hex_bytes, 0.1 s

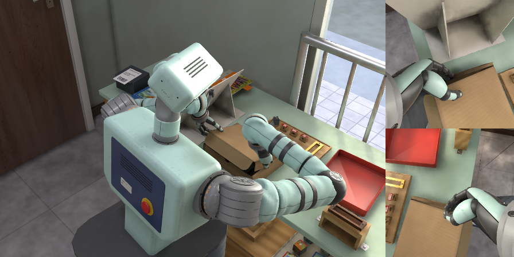R 246 1014 1091, 6 66 75, 33 70 -64, 2, tips 14 37 99, 17 48 102, 4 55 103. L 89 1047 1256, 76 64 -3, 56 -69 -45, 38, tips 14 -14 105, 17 -64 105, 3 -64 105. Base. Camera 1139, 0 63 77, 100 0 0

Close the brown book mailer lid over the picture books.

77478279077A87F97DB4E7E471087580789D83C7FB8558248008008008008008008BE800800800800800800800800800800800800
